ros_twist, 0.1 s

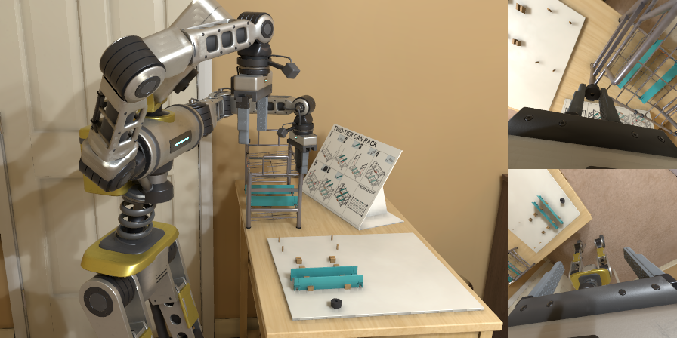R 327 -102 476, 0 0 -100, 0 -100 0, 110. L 303 494 211, 1 1 -100, -63 78 0, 25. Base. Camera 656 -1127 742, -29 91 -31, 95 31 1

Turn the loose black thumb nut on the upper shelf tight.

right_twist: {linear: {x: 0.000, y: 0.000, z: 0.000}, angular: {x: 0.00, y: 0.00, z: 0.00}}
right_gripper: {position: 0.110}
left_twist: {linear: {x: 0.000, y: 0.000, z: 0.000}, angular: {x: -0.01, y: -0.01, z: -0.79}}
left_gripper: {position: 0.000}
cmd_vel: {linear: {x: 0.000, y: 0.000}, angular: {z: 0.00}}
